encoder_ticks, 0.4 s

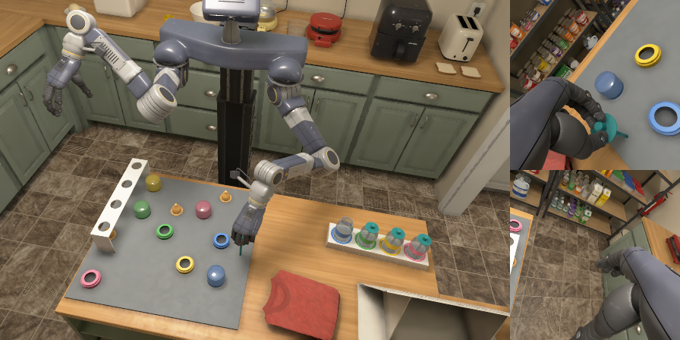R joints -8 108 46 96 -77 -115 -57, 400 -414 405, 0 0 -100, 91 -42 0, 96, tips 15 -12 123, 21 106 124, 4 106 125, -13 107 122, -28 104 102. L joints 40 62 -65 90 49 -76 16, 581 161 118, 0 0 -100, -94 35 0, 10, tips 15 -33 124, 23 -59 125, 7 -57 125, -10 -40 66, -21 -39 59. Torso joints 613. Base. Camera 1206 244 1113, -68 -7 -73, -17 98 7
1956,3272,2568,3138,1171,737,1398,96,15,-12,123,21,106,124,4,106,125,-13,107,122,-28,104,102,2505,2753,1314,3068,2605,1179,2227,10,15,-33,124,23,-59,125,7,-57,125,-10,-40,66,-21,-39,59,613,0,0,2048

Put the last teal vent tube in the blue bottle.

1956,3272,2568,3137,1171,738,1399,96,15,-12,123,21,106,124,4,106,125,-13,107,122,-28,104,102,2505,2753,1314,3068,2605,1179,2227,0,15,-35,124,24,-54,125,7,-54,125,-10,-40,66,-21,-39,58,613,0,0,2048
